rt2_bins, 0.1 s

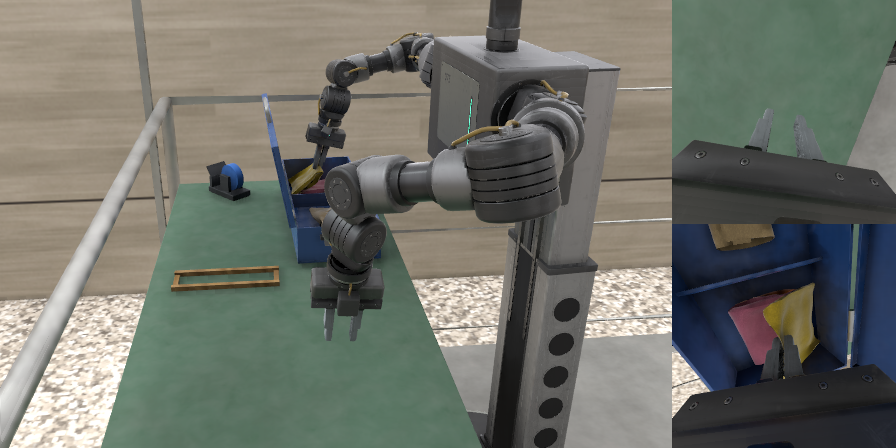R 321 -634 106, 26 -5 -96, 97 -4 26, 4. L 437 345 162, 5 -21 -98, -99 10 -7, 30. Base. Camera 615 1271 786, -16 -90 -41, -98 18 0

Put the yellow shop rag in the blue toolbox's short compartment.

0 124 128 125 128 129 128 240 128 128 128 128 128 128 186 128 128 128
